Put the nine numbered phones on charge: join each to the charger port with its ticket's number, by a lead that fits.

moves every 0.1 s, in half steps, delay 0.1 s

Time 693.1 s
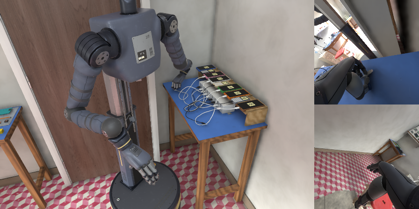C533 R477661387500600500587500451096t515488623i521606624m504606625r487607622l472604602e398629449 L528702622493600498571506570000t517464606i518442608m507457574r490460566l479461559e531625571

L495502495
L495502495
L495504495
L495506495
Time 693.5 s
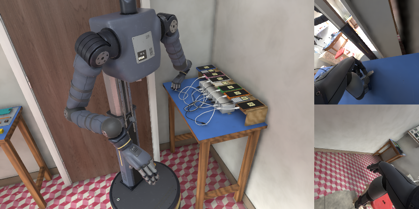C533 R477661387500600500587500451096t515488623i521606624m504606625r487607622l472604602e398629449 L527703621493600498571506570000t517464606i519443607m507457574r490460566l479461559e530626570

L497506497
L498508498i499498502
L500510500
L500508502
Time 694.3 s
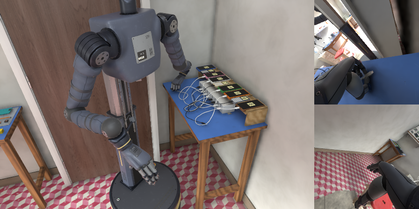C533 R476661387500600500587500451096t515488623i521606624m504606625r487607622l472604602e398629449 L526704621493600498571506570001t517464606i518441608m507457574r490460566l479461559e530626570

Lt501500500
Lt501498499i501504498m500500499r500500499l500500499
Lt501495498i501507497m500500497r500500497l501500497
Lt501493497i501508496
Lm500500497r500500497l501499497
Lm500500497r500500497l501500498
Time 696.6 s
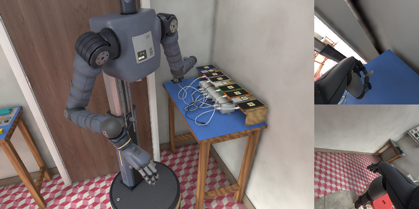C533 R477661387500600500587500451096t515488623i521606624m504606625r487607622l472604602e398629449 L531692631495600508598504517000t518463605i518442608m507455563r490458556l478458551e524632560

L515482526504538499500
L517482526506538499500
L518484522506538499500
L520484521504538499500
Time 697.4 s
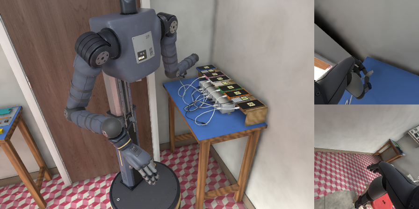C533 R477661387500600500587500451096t515488623i521606624m504606625r487607622l472604602e398629449 L539684641501599514592504462000t518463605i518442608m507455563r490458556l478458551e515634559

L524484520499538504500
L525484518499538504500
L527486516499538504500
L527486516499540504500
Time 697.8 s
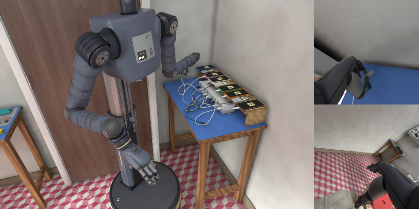C533 R477661387500600500587500451096t515488623i521606624m504606625r487607622l472604602e398629449 L544681645501599513580507440000t518463605i518442608m507455563r490458556l478458551e512634560

L530488515499540504500
L528490514501538504500
L530490515501538504500
L530490515499538504500
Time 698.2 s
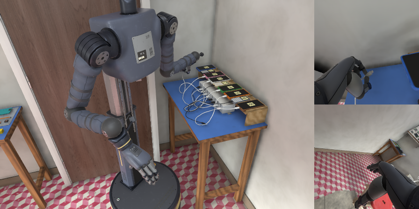C533 R477661387500600500587500451096t515488623i521606624m504606625r487607622l472604602e398629449 L550679648501599512559509420000t518463605i518442608m507455563r490458556l478458551e508633563

L534492514499538504500
L534494512499536504500
L534496512499532504500
L534498512500524502500
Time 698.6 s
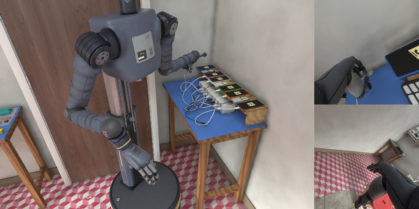C533 R477661387500600500587500451096t515488623i521606624m504606625r487607622l472604602e398629449 L557677651501599511535510407000t518463605i518442608m507455563r490458556l478458551e506631567

L531498509500514500500
L525500506500504500500
L516500503
L508498502
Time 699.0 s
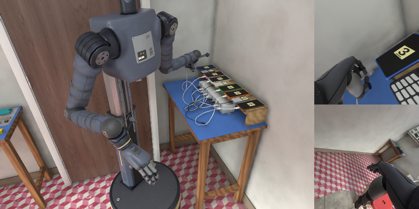C533 R477661387500600500587500451096t515488623i521606624m504606625r487607622l472604602e398629449 L564677653501599511524510403000t518463605i518442608m507455563r490458556l478458551e508629570

L502500498
hold
hold
hold
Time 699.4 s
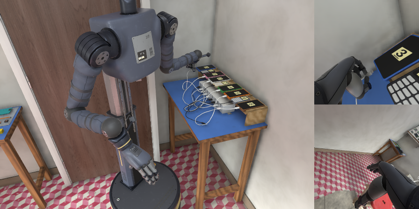C533 R476661387500600500587500451096t515488623i521606624m504606625r487607622l472604602e398629449 L565677653501599511524510404000t518463605i518442608m507455563r490458556l478458551e509629570

L508500500507498497500
L515500497513498495500
L517500496511498496500
L513500497507500497500
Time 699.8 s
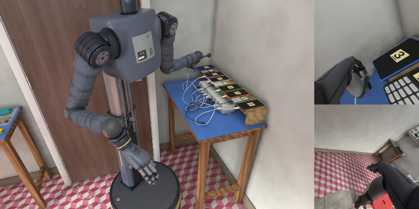C533 R477661387500600500587500451096t515488623i521606624m504606625r487607622l472604602e398629449 L567677653503599517525515405000t518463605i518442608m507455563r490458556l478458551e509630569

L512500501504500499500
L510502502
L510498502e504496509
L508498502
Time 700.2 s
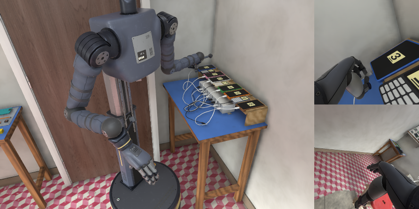C533 R477661387500600500587500451096t515488623i521606624m504606625r487607622l472604602e398629449 L569677653504598519526517405000t517463605i518442608m507455563r490458556l478458551e511630569

L508498502
L510498502
L510500502500496500500
L510500502500494500500
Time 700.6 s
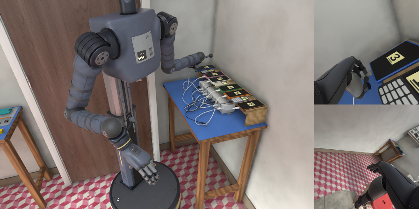C533 R476661387500600500587500451096t515488623i521606624m504606625r487607622l472604602e398630449 L570677653503598519527517405000t516462605i518442608m507455563r490458556l478458551e512630569

L510498500
hold
Lt504486492i504516488r500499499
hold
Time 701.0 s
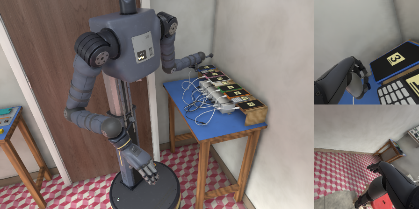C533 R476661387500600500587500451096t515488623i521606624m504606625r487607622l472604602e398630449 L570677653503598519529517406000t516462605i518442608m507455563r490457556l478458551e513630569

R500500500 L510500500
R502500500 L508500500
hold
hold
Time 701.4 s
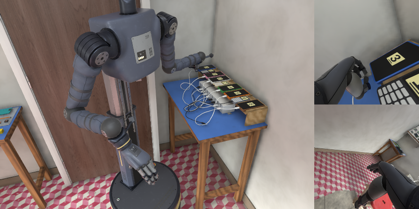C533 R476661387500600500587500451096t515488623i521606624m504606625r487607622l472604602e398629449 L570677653503598519529517406000t516462605i518442608m507455563r490457556l478458551e513630569

hold
L512498503500490500500t504483491i504519487
L516498503500482500500t504481489i505520485
L520498502500482498500t505480488i505521484
L520500502500486500500i505522484
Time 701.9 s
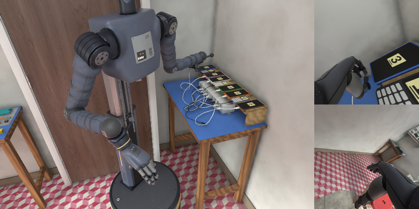C533 R476661387500600500587500451096t515488623i521606624m504606625r487607622l472604602e398630449 L570677653501598519535517408000t515462605i518442608m507455563r490457556l478458551e516629569

L516498503500492500500
hold
hold
L506498499t503489495i502512493
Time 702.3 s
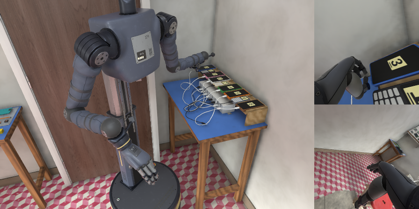C533 R476661387500600500587500451096t515488623i521606624m504606625r487607622l472604602e398630449 L571677654500598519542517411000t514462605i518442608m507455563r490457556l478458551e520629570

L498498498t501500500i500501500
L496500499500504500500t500502500i500499500
L494500499500506500500t500503500i500497500
L490496498500508500500t500503500i500497499
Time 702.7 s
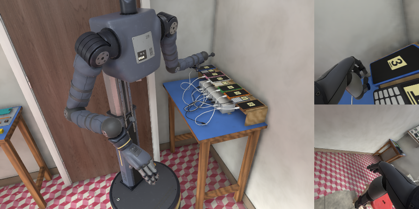C533 R477661387500600500587500451096t515488623i521606624m504606625r487607622l472604602e398629450 L571677653501598519540517410001t514464606i518441609m507455563r490457556l478458551e518629569

L486490497500512500500
L485480495t501502500m500501503r500501502l500501501
L484470490500504500500t502501501m500501507r500504503l500501503
L482466471500504502500t502501501m500501508r500501505l500501503
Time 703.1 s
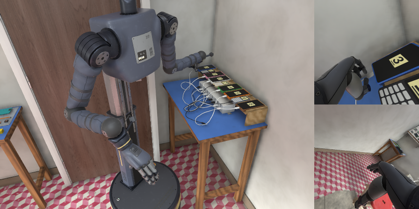C533 R476661387500600500587500451096t515488623i521606624m504606625r487607622l472604602e398630449 L568674652502598519534517408005t515466606i518438608m507456564r490458557l478459552e512630568

L481466449500510502500m500500506r500501504l501501505
L478470425498514502500t502501500m500500505r500499505
L477476409498518502500t501501500l500500503e437516453
L483484402498520502500r500500503l500500502e437512451
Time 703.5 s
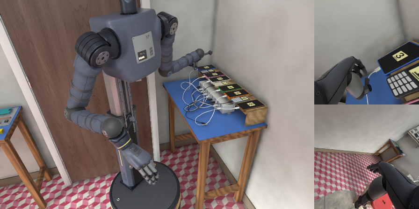C533 R477661387500600500587500451096t515488623i521606624m504606625r487607622l472604602e398630449 L564667640503598518527517405005t517467606i518438608m507457573r490459563l479460557e501634560

L489492399498520502500e444510449
L496496397497520503500r500500502e452508446
L503498396497522503500r500501501l500500501e451500464
L508502397498522502500e443486498
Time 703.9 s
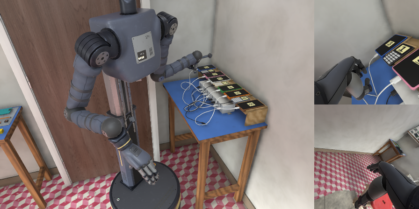C533 R476661387500600500587500451096t515488623i521606624m504606625r487607622l472604602e398630449 L562665618504599517512516402006t517468607i518438608m507457574r490459565l478460558e490635550

L508504399498520502500l501501501e443478526
L508506399498520502500e454474541
L512506400497520503500e469474548
L514506399497522503500e486474554
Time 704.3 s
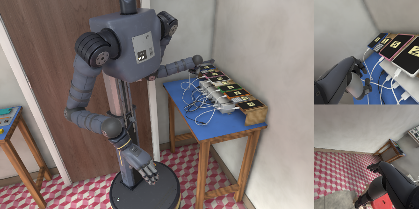C533 R476661387500600500587500451096t515488623i521606624m504606625r487607622l472604602e398629449 L564666597505599515497516401006t517468607i518438608m507457574r490460566l479461560e480630556

L515506397497522503500e501476560
L514506399496520501500e517480561
L512506400496520501500e527490543
L512508400497520503500e529506508
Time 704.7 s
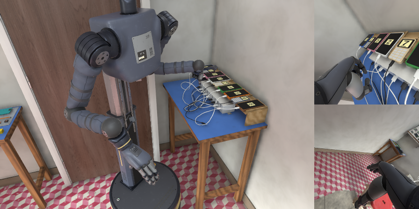C533 R476661387500600500587500451096t515488623i521606624m504606625r487607622l472604602e398629449 L567667575506599513482514403006t517468607i518438608m507457574r490460566l479461560e482627567

L512508398497522503500e526516483
L508512397498522502500e521520472
L500516398498520502500e515518469
L491524400497520503500e509516467
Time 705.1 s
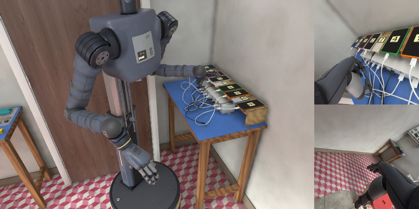C533 R477661387500600500587500451096t515488623i521606624m504606625r487607622l472604602e398630449 L569669556506599511468512406006t517468607i518438608m507457574r490460566l479461560e486629564

L486530405497520503500e503512468
L477538409498522502500e494508472
L470542413498522502500e487506475
L464548420498520502500e484504478
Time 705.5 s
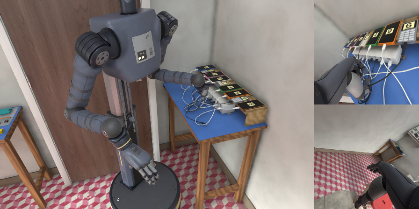C533 R477661387500600500587500451096t515488623i521606624m504606625r487607622l472604602e398629449 L566675535505599509454511412006t517468607i518438608m507457574r490460566l479461560e487632557

L463552426498518502500e489502483
L467552437498518502500e508500502
L472550449498516502500e519502508
L481548465498514502500e524502513
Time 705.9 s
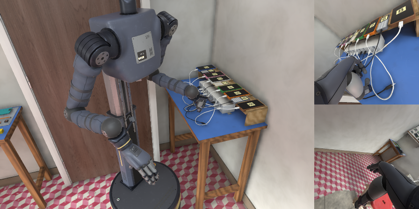C533 R476661387500600500587500451096t515488623i521606624m504606625r487607622l472604602e398629449 L558687518505600507441509420006t517468607i518438608m507457574r490460566l479461560e487633554

L488546479497510503500e527502516
L494536490498508502500e529500519
L498524498498506502500e523500515
L500514500e520500513
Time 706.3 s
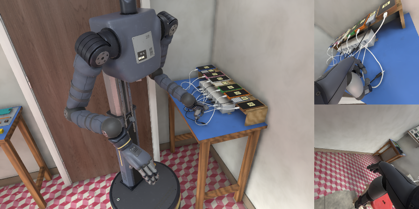C533 R477661387500600500587500451096t515488623i521606624m504606625r487607622l472604602e398629449 L555695513505600506435508424006t517468607i518438608m507457574r490460566l479461560e492633558

L500508500500502500500e518500510
hold
hold
hold
